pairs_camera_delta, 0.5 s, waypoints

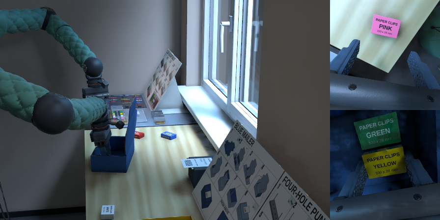R -225 187 1979, 17 94 28, -7 30 -95, 59. L -305 15 2286, 8 99 15, -89 13 -44, 79. Base. Camera 798, 0 -95 -30

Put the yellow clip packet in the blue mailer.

R: position x=+0 y=+11 z=+3 rotation rx=+0.0 ry=-0.1 rz=-0.2 grip=-10 | L: position x=+0 y=+0 z=+0 | base forward=+0 left=+0 turn_left=+0.0
